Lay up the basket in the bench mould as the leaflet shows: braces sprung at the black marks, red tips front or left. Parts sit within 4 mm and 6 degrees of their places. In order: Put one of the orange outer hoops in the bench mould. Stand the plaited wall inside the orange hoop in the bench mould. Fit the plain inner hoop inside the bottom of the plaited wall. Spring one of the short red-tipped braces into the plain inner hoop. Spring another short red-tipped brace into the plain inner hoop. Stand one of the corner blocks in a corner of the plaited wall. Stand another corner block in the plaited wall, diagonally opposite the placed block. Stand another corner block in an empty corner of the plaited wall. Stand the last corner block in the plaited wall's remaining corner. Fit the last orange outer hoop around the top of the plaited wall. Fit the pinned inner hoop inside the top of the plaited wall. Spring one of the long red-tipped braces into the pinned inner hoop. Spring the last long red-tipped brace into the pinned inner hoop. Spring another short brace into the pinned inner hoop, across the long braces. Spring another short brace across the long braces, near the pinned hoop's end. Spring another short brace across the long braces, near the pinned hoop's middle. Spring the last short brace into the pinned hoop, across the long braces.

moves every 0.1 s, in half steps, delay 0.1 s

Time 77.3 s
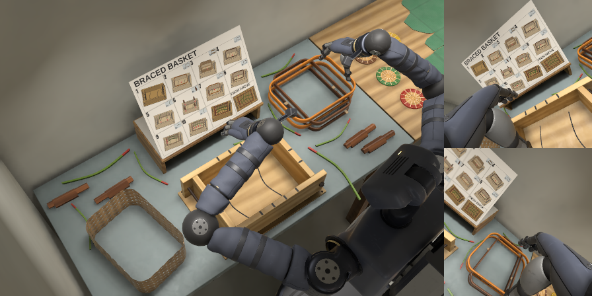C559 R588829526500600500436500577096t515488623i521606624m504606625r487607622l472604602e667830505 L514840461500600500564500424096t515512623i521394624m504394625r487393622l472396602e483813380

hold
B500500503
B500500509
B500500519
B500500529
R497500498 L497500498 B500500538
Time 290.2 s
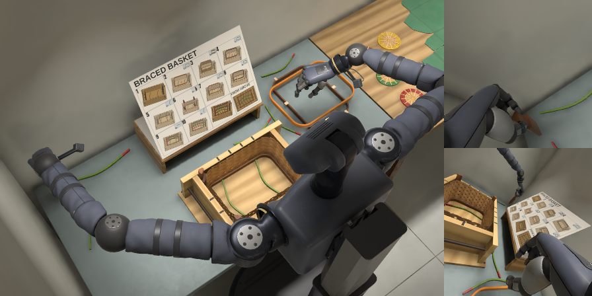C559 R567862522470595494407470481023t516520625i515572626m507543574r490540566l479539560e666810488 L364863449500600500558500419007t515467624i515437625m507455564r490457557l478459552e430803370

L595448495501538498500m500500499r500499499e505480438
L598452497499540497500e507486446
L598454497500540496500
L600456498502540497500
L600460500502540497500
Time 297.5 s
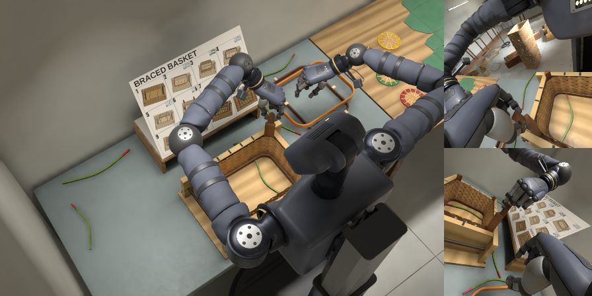C559 R567861522470595494407470481023t516520625i515572626m507543574r490540566l479539560e666810488 L536851492501599486402504517006t515467624i516437625m507455563r490457556l479461553e471805439

L501586503e503560502
L501586503e504564500
L501566503
L502540501
L500524500
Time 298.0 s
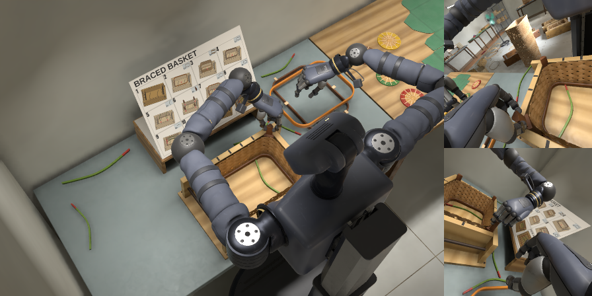C559 R567861522470595494407470481023t516520625i515572626m507543574r490540566l479539560e666811488 L536870492501599485401504517006t515467624i516437625m507455563r490457556l479461553e473817440

L500514500
L500506500
hold
hold
Ri500502500m499500501
Rt499493501i501510501m499501512
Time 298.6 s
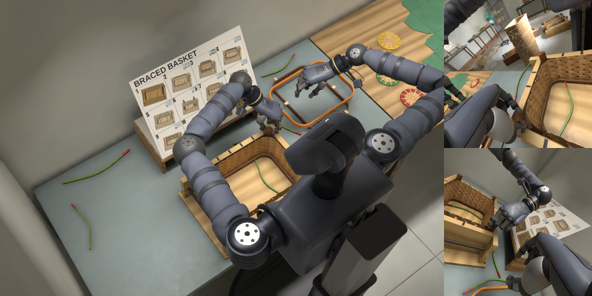C559 R567861522470595494407470481023t516520625i515572626m507543574r490540566l479539560e666811488 L536873492501599486402504517006t515467624i516437625m507455563r490457556l479461553e473819440

Rt499481501i501521501m498510532
Rt500472499i505527499m498538547
Rt500475497i506522497m500559537
Ri507513497m502552518
Rm502526502
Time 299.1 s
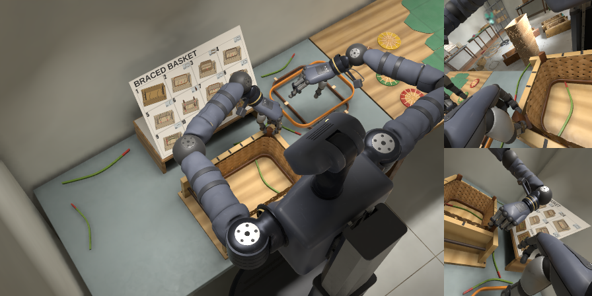C559 R567861522470595494407470481079t515494625i520600626m504576623r490540566l479539560e666811488 L536873492501599486402503517006t515467624i516437625m507455563r490457556l479461553e473819440

Ri502502500m501510500
hold
R500494507501506498500t500512501i500487501m500491500 Lt502482494i503519494
R500482523500520496500t500517502i500485502 Lt500498500i500502500
R498486546501532491500t500516501i500487500m500489500 Lt500501500i500499500
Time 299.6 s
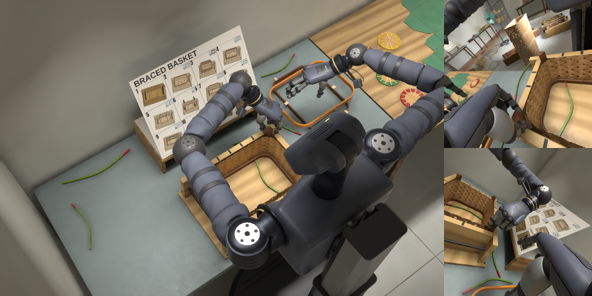C559 R567861523470595495406470483096t515491623i524603625m506603626r490540566l479539560e667811488 L536873492501599486401503517006t515467624i516436625m507455563r490457556l479461553e473819440

R498508569500542488500t500513500i500489500m500488500 L498502499t500503500i499498500
R496528587499548486500t500512500i500489500m500488500 Lt500503499i500497499
R496536594499550486500t500513500i500488500m500488500 Lt500509500i500493500m500501502r500501502l500500501
R498538592498550487500t500512500i500489500m500488500 Lt500510500i499492500m500501506r500502503l500500503
R499540591496550488500i500490500m500488500 Lt500507500i499496500r500503504
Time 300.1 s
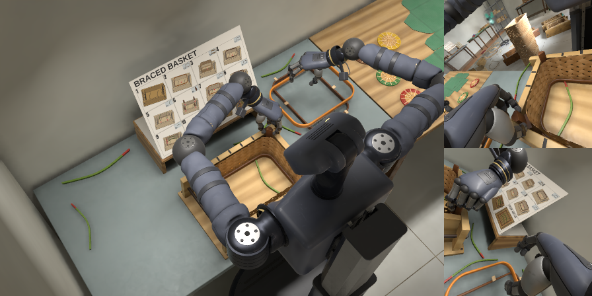C559 R566864542481598503404481520053t515514625i524581626m506583625r490540566l479539560e663810492 L536874492501599486401503517014t515472624i516432625m507455563r490457557l479461554e473819439

R499542591496550488500t501505499i500496499m500496499l500500499e455494543 Lt500503500m500500506r500501505
R496544591496550488500t500499500i500497500m500498500l500501500e449492546 Lm499500506l500500502
R497544589494548487500t500504499i500496499m500497499e441496543 Lr500500504
R498546588493546489500t501514497i499491499m500491498r500501498l501501498e437500546 Lr500500502l500500502
R499546574495544490500t500501500i500499500m500499500r499500500l501500500e439502538 L500492500r500500502
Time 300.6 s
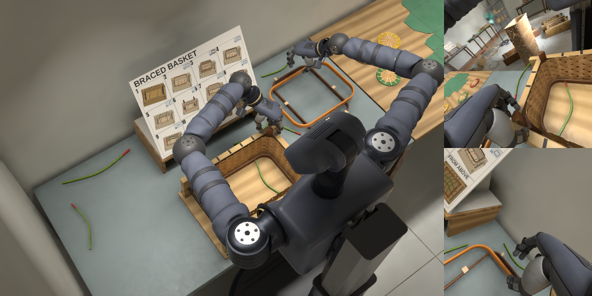C559 R566875566494600503421493561036t515522624i524572625m506573625r490540566l478539559e649809503 L536874492501599486401503517022t515479624i515427625m506456573r490459563l478462557e473819440

R499544548495536492500i500503501m500501501e450504528 L500474500m500500501r500500502
R502536524497524493500l500499501 L500458500l500499501
R502518508r500500501 L501444498
L494442491501496498500
R500500500 L475450483502486497500
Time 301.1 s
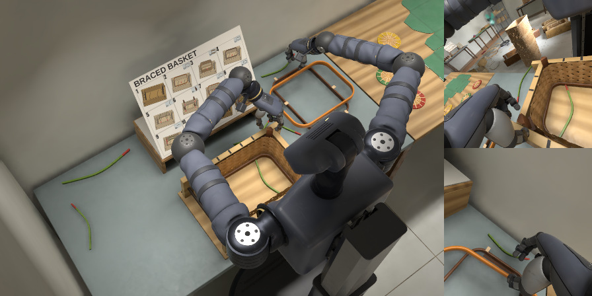C559 R566885577500600500440500580033t515523624i523571626m506571625r490540566l479539559e638810509 L536866493501599486402504517022t515479624i515427625m506457574r490459566l478461559e472815440

L452464468501478494500l501500500e424482449
L426480452501472494500e406490428
L411494443502468492500e396498406
L407500438502466492500e401508393
L408502439504466493500e413506386
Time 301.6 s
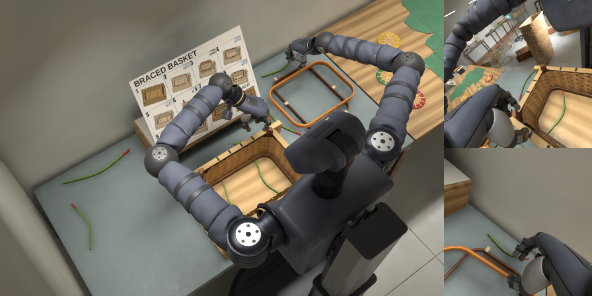C559 R566885578500600500440500580033t515523624i523571626m506571625r490540566l479539559e638810509 L522858483508599490400508496022t515479624i515427625m506457574r490459566l479461559e452811424

L409502442504468493500e426506380
L409504442504468493500e438506375
L408504439504468493500e451506374
L408506439504468493500e461508368
L410504440506466494500e474504369
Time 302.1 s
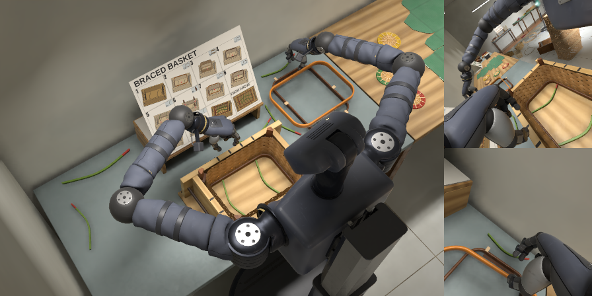C559 R566885578500600500440500580033t515523624i523571626m506571625r490540566l479539559e638810509 L497859467517599498407515466022t515479624i515427625m506457574r490459566l479461559e433813391

L410506440505466496500
L410506440507468497500
L410506440507468497500
L410506440507468497500
L410506440507468497500
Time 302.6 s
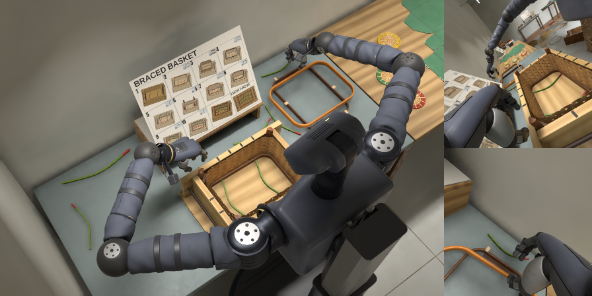C559 R566885578500600500440500580033t515523624i523571626m506571625r490540566l479539559e638810509 L473860451520598510423522441022t515479624i515427625m506457574r490459566l479461559e431815356

L410506440507466497500
L412504441507468497500
L413504442508468498500
L421506449507470500500
L437506457504476500500
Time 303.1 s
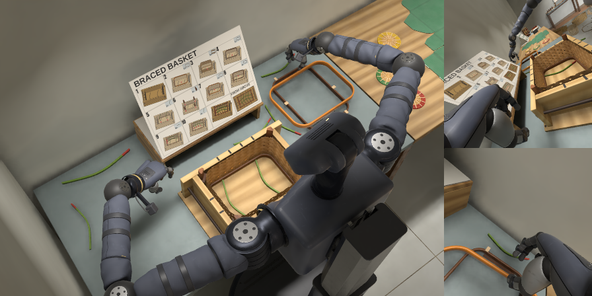C559 R566885577500600500440500580033t515523624i523571626m506571625r490540566l479539559e638810509 L449861435517596523445529422022t515479624i515427625m506457574r490459566l479461559e439813330

L457502471503486499500
L480500487500494500500
L497500498500498500500
hold
hold
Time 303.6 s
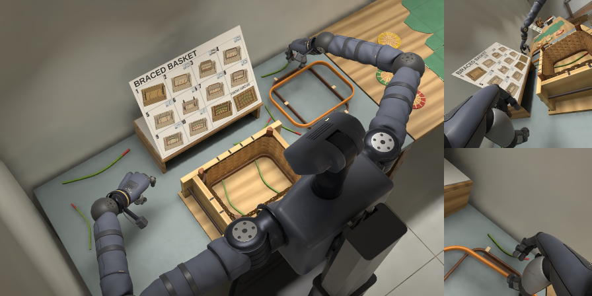C559 R566885578500600500440500580033t515523624i523571626m506571625r490540566l479539559e638810509 L439862429514595528455531416022t515479624i515427625m506457574r490459566l479461559e443811323

hold
R500526500
R502554501
R502568501
R499562502501502503500
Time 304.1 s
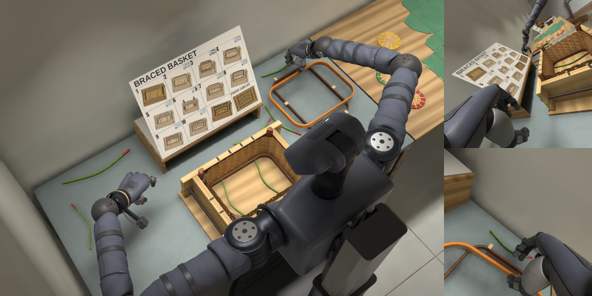C559 R566892578500600500440500580033t515523624i523571626m506571625r490540566l479539559e637812510 L440862429514595528455531416022t515479624i515427625m506457574r490459566l479461559e443811323

R500550500 L500500500
R500536500500500500500
R500520500
hold
hold
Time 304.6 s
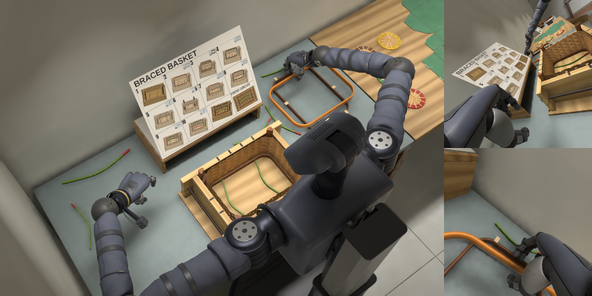C559 R566903578500600500440500580033t515523624i523571626m506571625r490540566l479539559e633817511 L440862429514595528455531416022t515479624i515427625m506457574r490459566l479461559e443811323

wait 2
Rt500504500i500495500m500496500
Rt500505500i500494500m500495500
Ri500494500m500495500
Rt500504500i500494500m500495500
Rt500503500i500494500m500495500
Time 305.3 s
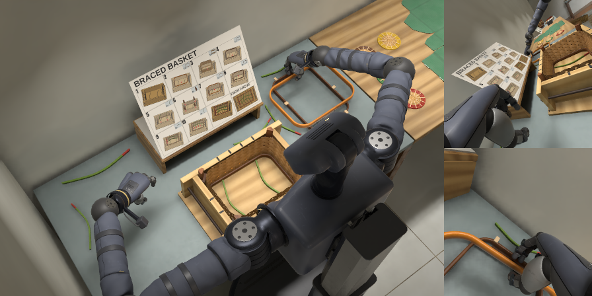C559 R566903578500600500440500580023t515527624i524565626m506566625r490540566l479539559e633817511 L440862429514595528455531416022t515479624i515427625m506457574r490459566l479461559e443811323

Rt500503500i500494500m500495500
Rt500503500i500494500m500495500
Rt500504500i500494500m500495500
Rt500504500i500494499m500495500
Rt500504500i500493499m500495500
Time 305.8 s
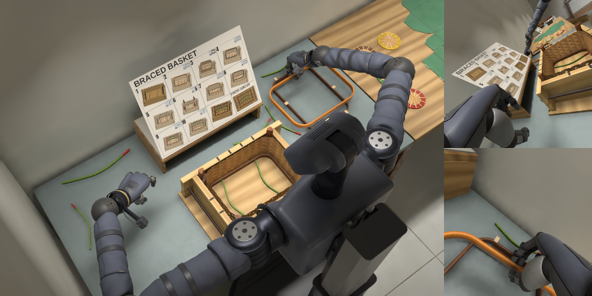C559 R566902578500600500440500580010t515532624i524556626m506558625r490540566l479539559e633817511 L440862429514595528455531416022t515479624i515427625m506457574r490459566l479461559e443811323

Rt500504500m500495500
Rt500502500i499500500m500495500
Rt500506499i499497499m500498499
Rt502518493i498491496m500493495r500501498l500501498
Rt503529486i497485493m499488492r500500497l501500497
Rt504531485i496484492m499487492l501500497
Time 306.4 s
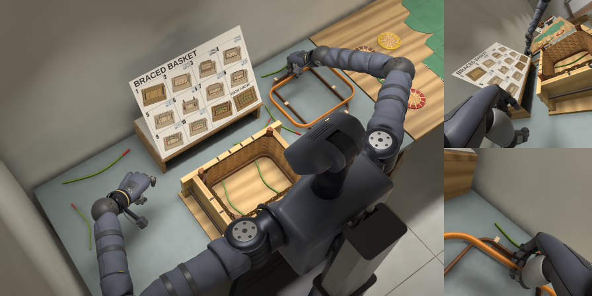C559 R566902578500600500440500580002t515536624i524553625m506553625r490540566l479539559e633817511 L440862429514595528455531416022t515479624i515427625m506457574r490459566l479461559e443811323

Rt504531485i495483492m499486492r500500497l501501497
R500494500i493485493r500500497l501500498
R500486500l500500498e503488499
R500472500i496484493r500500497l500500498e504482500
R500462500
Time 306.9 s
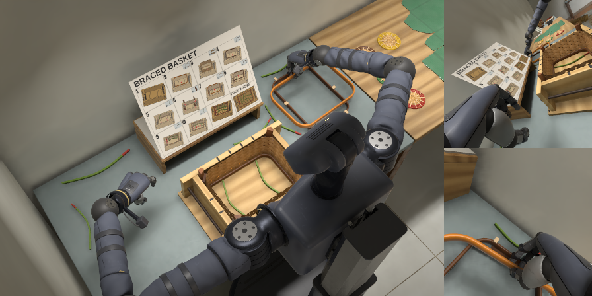C559 R566901578500600500440500580000t515536624i528550625m502552624r490540561l479539555e634816511 L440862429514595528455531416022t515479624i515427625m506457574r490459566l479461559e443811323

R501450498t504533484r500501497l500501498
R498442499i494483491m503488493l500501498
R500440500
R500444500t504532484i495482491m502489494r500501499l500501499
R500466500i498484492m497490495r500501499l500501499
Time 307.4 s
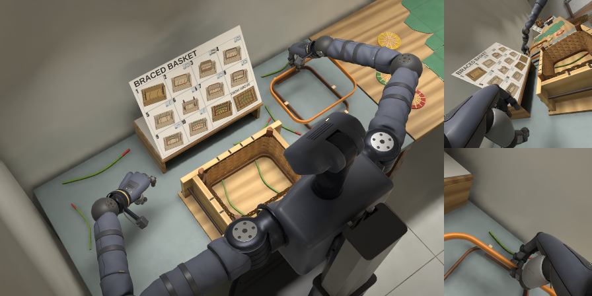C559 R566888578500600500440500580000t515536624i521551625m508551624r490541558l478541552e638812510 L440862429514595528455531416022t515479624i515427625m506457574r490459566l479461559e443811323

R498488499
hold
Ri496485493m498488494r499501499
Rl502498502
Rm498488493
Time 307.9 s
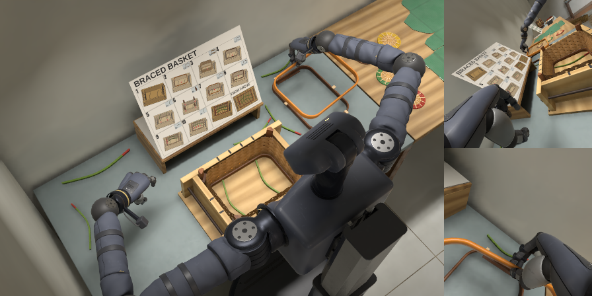C559 R566884578500600500440500580000t514536624i524550625m507552624r490542556l478542551e639810509 L440862429514595528455531416022t515479624i515427625m506457574r490459566l479461559e443811323

hold
Rt505533484l501498502
Rm496487493
hold
hold
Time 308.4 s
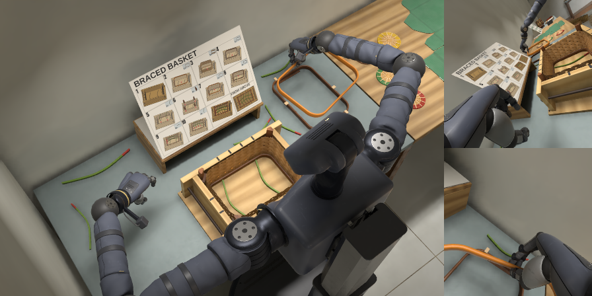C559 R566884578500600500440500580000t514536624i525549625m509552624r490542556l479538553e639810509 L440862429514595528455531416022t515479624i515427625m506457574r490459566l479461559e443811323

hold
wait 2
R500478484500492500500
R500458462500480500500
R497456435502466501500
R496468415500454500500
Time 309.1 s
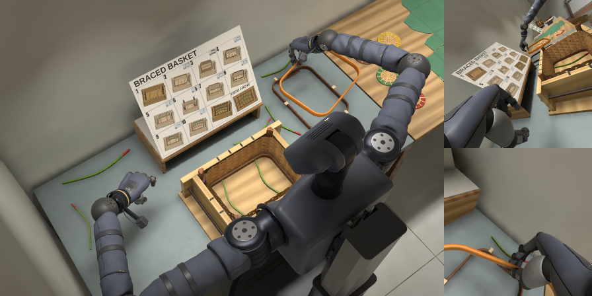C559 R566878572500600500432499574000t514536624i525549625m509552624r490542556l479538554e642809507 L440862429514595528455531416022t515479624i515427625m506457574r490459566l479461559e443811323

R495476405500448500500
R496480404500446500500
R496482404499446502500
R497484402499446502500
R495484401499446502500
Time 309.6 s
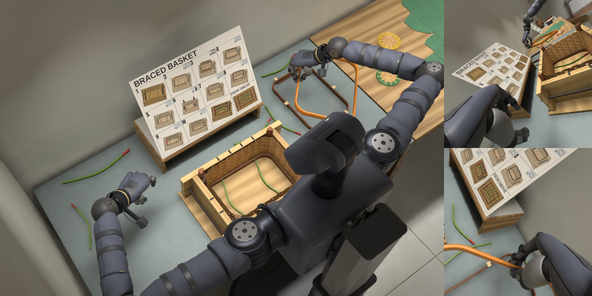C559 R565872547499600501406498534000t514536624i525549625m509552624r490542556l479538554e654809500 L440862429514595528455531416022t515479624i515427625m506457574r490459566l479461559e443811323

R495484401497446501500
R494484403497446501500
R494484403500446500500e510494492
R491484403500446500500e504494498
R489484402497446501500e498496503
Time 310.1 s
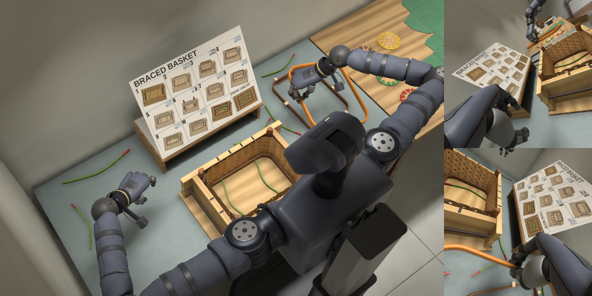C559 R563868521497600501401498485000t514536624i525549625m509552624r490542556l479538554e659810495 L440862429514595528455531416022t515479624i515427625m506457574r490459566l479461559e443810323

R488484404497446501500e491496506 Le500502500
R486482405499446502500
R484482403497448501500
R484482403498448499500
R480482406498446499500
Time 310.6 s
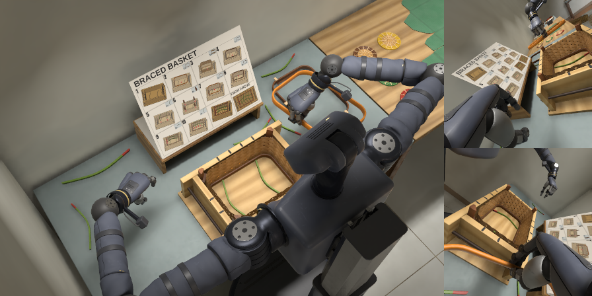C559 R560863495497600499420497440000t514536624i525549625m509552624r490542556l479538554e657808497 L440862429514595528455531416022t515479624i515427625m506457574r490459566l479461559e443810323

R477482407497446501500e449486537
R476480408497448501500
R474478409499448502500
R472480408499446502500
R469480409497448501500
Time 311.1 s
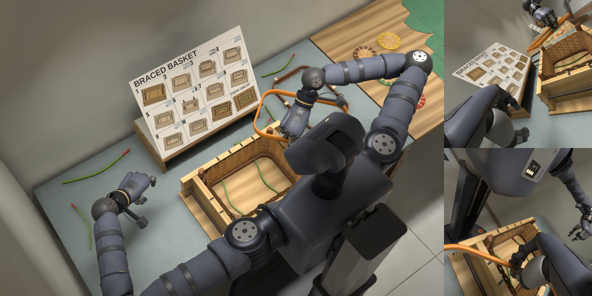C559 R554858470497600497458496409000t514536624i525549625m509552624r490542556l479538554e642805507 L440862429514595528455531416022t515479624i515427625m506457574r490459566l479461559e443811323

R465480411498448499500e379478541
R464480413500448500500e368476532
R463480412499448502500e361480520
R463480412497448501500e355486507
R464484413497448501500e352490494
